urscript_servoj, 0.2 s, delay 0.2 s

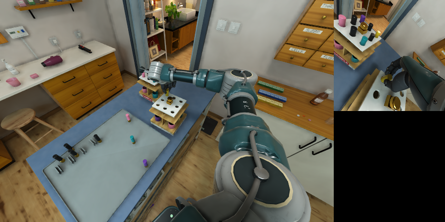R joints 76 62 -83 89 43 -89 97, 613 -434 215, -2 -5 -100, 39 -92 4, 12, tips 15 33 124, 24 59 125, 6 61 126, -10 43 56, -22 42 51. Torso joints 855. Base. Head -39 48. Camera 158 -56 714, 50 -42 -76, -63 -78 2
servoj([1.3199, 1.0834, -1.4447, 1.5595, 0.7548, -1.5551, 1.6887])
rq_move(224)
set_thumb([0.015, 0.033, 0.124])
set_index([0.024, 0.059, 0.125])
set_middle([0.006, 0.061, 0.126])
set_ring([-0.010, 0.043, 0.056])
set_little([-0.022, 0.042, 0.051])
set_torso([0.855])
set_base([0.000, 0.000, 0.0000])
set_head([-0.6832, 0.8368])

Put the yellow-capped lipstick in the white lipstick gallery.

servoj([1.2984, 1.0775, -1.4470, 1.5482, 0.7455, -1.5363, 1.7000])
rq_move(255)
set_thumb([0.014, 0.047, 0.120])
set_index([0.023, 0.056, 0.124])
set_middle([0.005, 0.051, 0.122])
set_little([-0.021, 0.042, 0.050])
